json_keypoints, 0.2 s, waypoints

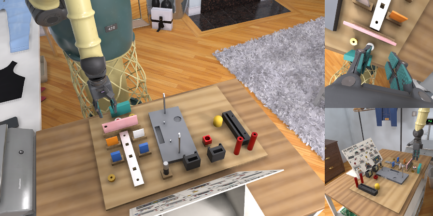R 491 -196 122, 1 -1 -100, -15 -99 0, 48. Base. Camera 1249 -379 894, -59 35 -73, 55 83 -4
{"arm": {"points": [490.1, -195.4, 241.5, 495.9, -162.6, 121.4, 485.6, -229.5, 121.7]}, "base": [0.0, 0.0, 0.000]}

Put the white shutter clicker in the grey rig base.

{"arm": {"points": [494.0, -166.4, 203.4, 505.2, -134.1, 83.5, 483.4, -198.2, 83.3]}, "base": [0.1, 0.0, -0.001]}
